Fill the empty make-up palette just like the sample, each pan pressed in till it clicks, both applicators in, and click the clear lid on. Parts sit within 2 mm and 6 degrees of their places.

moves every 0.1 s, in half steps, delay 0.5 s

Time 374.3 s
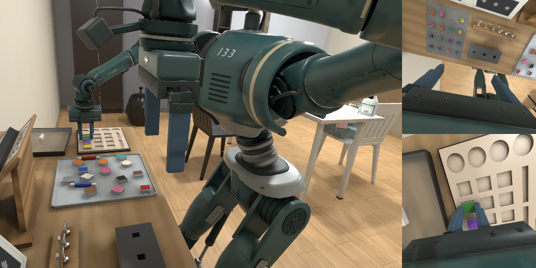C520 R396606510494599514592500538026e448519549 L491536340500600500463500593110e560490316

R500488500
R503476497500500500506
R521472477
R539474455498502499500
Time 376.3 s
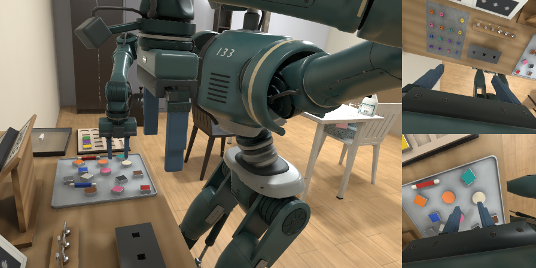C520 R444599457498600505595500531038e431517523 L490536340500600500463500593110e560490316

R550500444496502499500e496508422
R540502457496504499500
R527504471
R514504483
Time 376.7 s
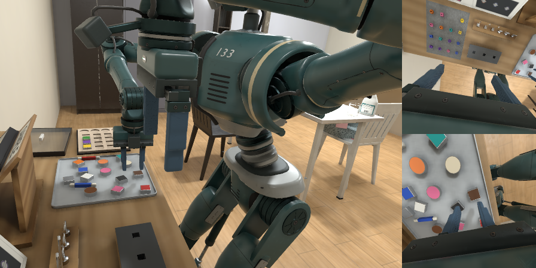C520 R459599440499600503596500528038e426522502 L490536340500600500463500593110e560490316

R506504492
hold
hold
hold
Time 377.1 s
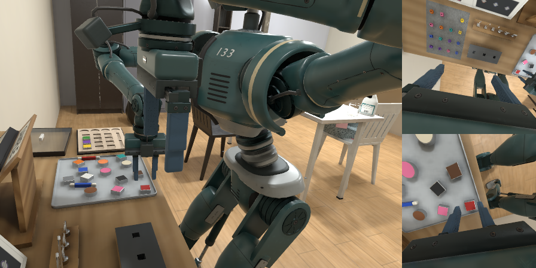C520 R469600430500600500597500526038e425524488 L490536340500600500463500593110e560490316

hold
hold
R496514501500502500496
R492526502
R494528502
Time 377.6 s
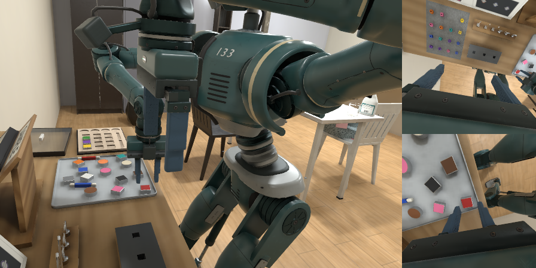C520 R469600429500600500597500526038e426525486 L490536340500600500463500593110e560490316

R498520499
R500512500
R500506500
R500504500
hold
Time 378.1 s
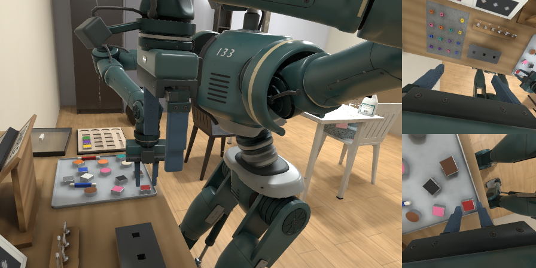C520 R468605429500600500597500525034e426527487 L490536340500600500463500593110e560490316

hold
R500498500500500500483
hold
hold
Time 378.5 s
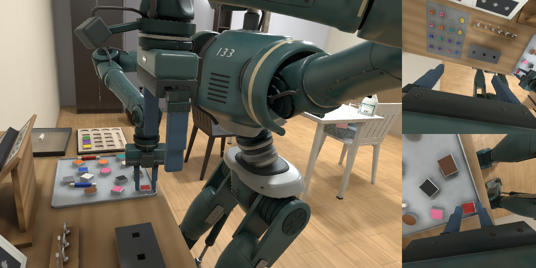C520 R468607429500600500597500525034e426528487 L490536340500600500463500593110e560490316

hold
hold
hold
R500490500
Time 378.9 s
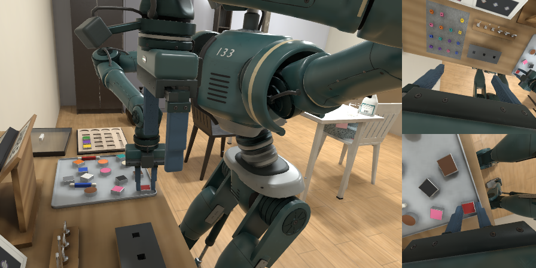C520 R468606429500600500597500525027e426528487 L490536340500600500463500593110e560490316

R497476503
R485462519
R471456537499498498500
R452470558499496498500
R436490575500496500500
R432500582e521478615
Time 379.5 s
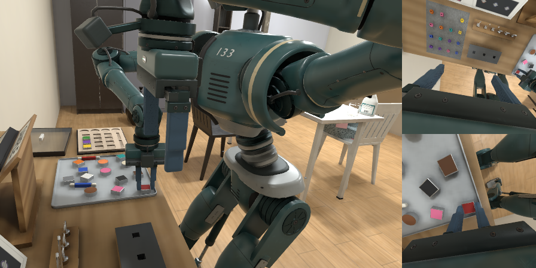C520 R468605429500600500597500525026e426527487 L490536340500600500463500593110e560490316

R432500582500498500500e532478611
R432500582500496500500
R430500583501496502500
R430500581501496502500
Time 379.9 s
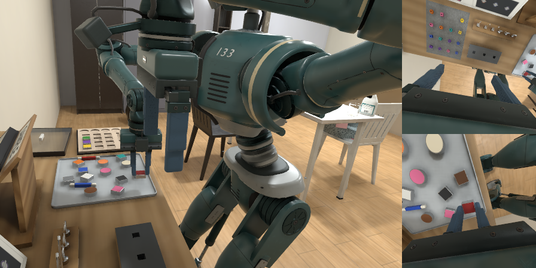C520 R460598439501600500596499527026e426521506 L490536340500600500463500593110e560490316

R431502580
R431500580502496499500
R430500583
R430500583501496502500
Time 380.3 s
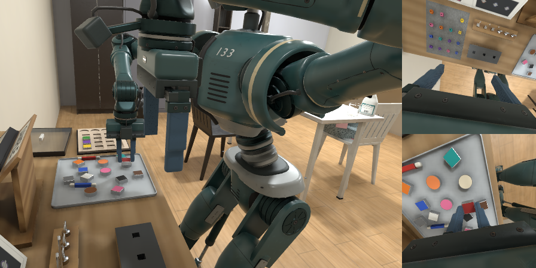C520 R445598458501600499596500529026e435517531 L490536340500600500463500593110e560490316

R430500583501496502500
R430500581500496500500e532498526
R430500581e526496518
R430500583501496502500e519498515
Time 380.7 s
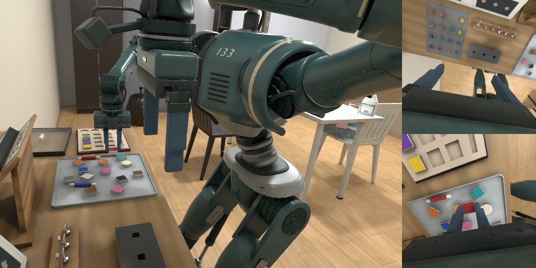C520 R429598476501600500595499532026e446518546 L490536340500600500463500593110e560490316

R432502582
R434500575501496502500
R441502569
R452506558500496500500
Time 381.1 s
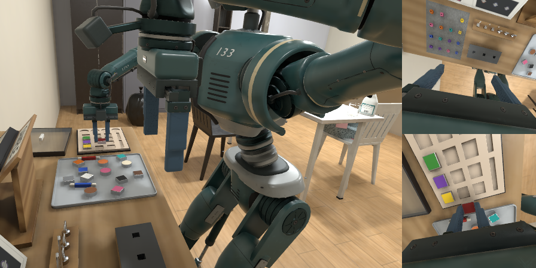C520 R414598494501600499594499534026e454518553 L490536340500600500463500593110e560490316

R463512544
R476514526502498501500
R489514512
R497510505
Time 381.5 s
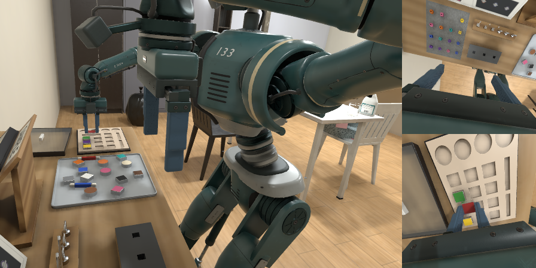C520 R399598511500600499593500537026e455518554 L490536340500600500463500593110e560490316

hold
hold
hold
hold
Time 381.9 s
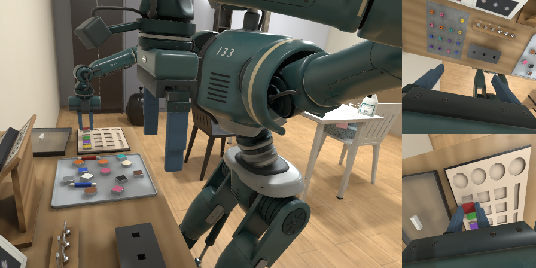C520 R392600520500600500592500538026e454519553 L490536340500600500463500593110e560490316

R500506500
R500512500
R500512500
R500510500
R500510500
R500512500
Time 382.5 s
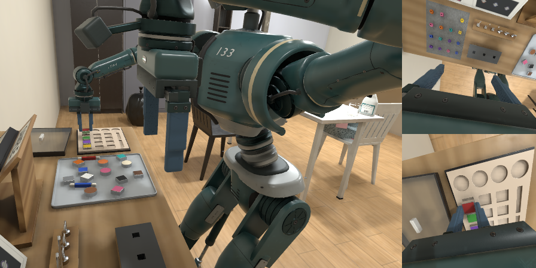C520 R392601520500600500592500538026e453519553 L490536340500600500463500593110e560490316

R500512500
R500514500
R500518500
R500526500
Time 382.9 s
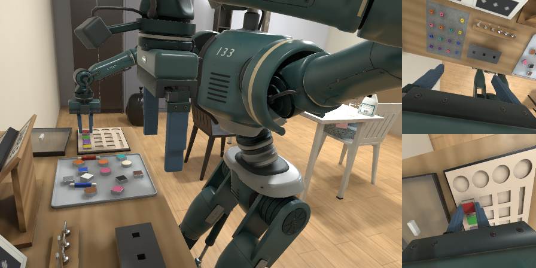C520 R392604520500600500592500538026e453520552 L490536340500600500463500593110e560490316

hold
hold
hold
R502512501
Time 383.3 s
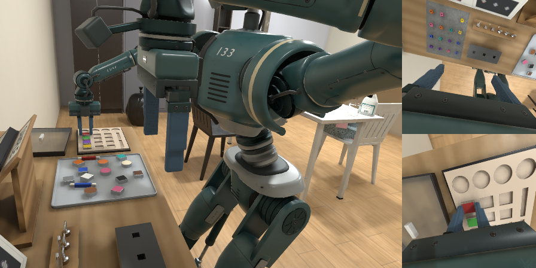C520 R392605520500600500592500538026e452520552 L490536340500600500463500593110e560490316

R502502501498500499510
R502500499499500498506
R500496500
R500486500
R503476497498498501506
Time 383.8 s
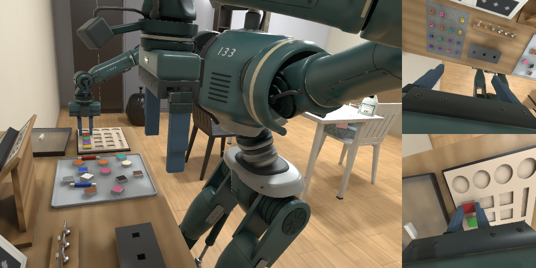C520 R392606520500600500592500538026e452520552 L491536340500600500463500593110e560490316

R521472479500494500500
R544472458500490500500
R564482442500488500500
R576494432500486500500
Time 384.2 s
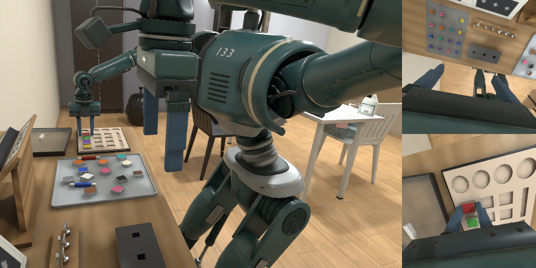C520 R392605520501600500592499538032e453520552 L490536340500600500463500593110e560490316

R581500427500484500500e505494503 Le500502500
R581500427499484498500
R580500425499484498500
R581502427499484498500
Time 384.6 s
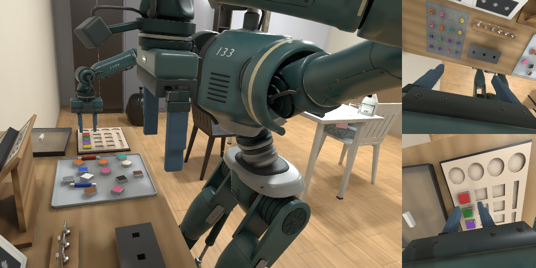C520 R399600514500600500590500543038e457519555 L490536340500600500463500593110e560490316

R574500433500484500500
R570500438500484500500
R558502448499484498500
R544502458499486498500
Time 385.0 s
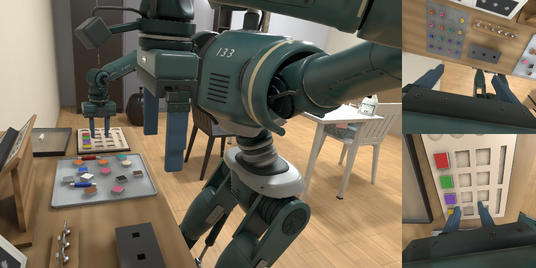C520 R417599498500600500584500554038e456518555 L490536340500600500463500593110e560490316

R530504473498490501500
R518506484
R509504493499498498500
R503502497e492496494
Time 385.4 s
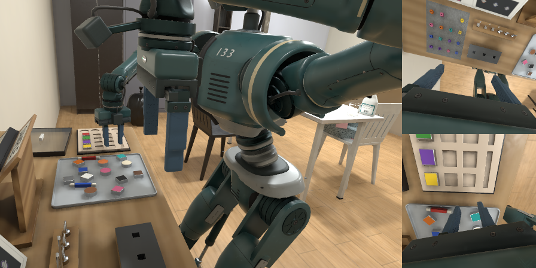C520 R433599483500600500577500564038e450519550 L490536340500600500463500593110e560490316

Re498494499
hold
hold
R500514500500500500496
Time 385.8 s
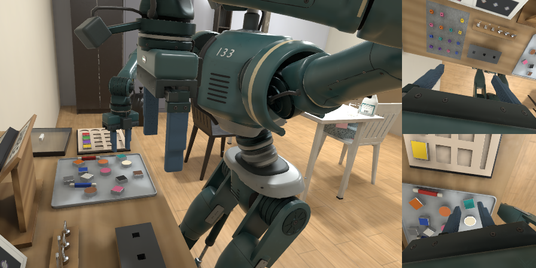C520 R438600478500600500573500568038e448519548 L490536340500600500463500593110e560490316

R500526500
R500526500
R500520500
R500514500
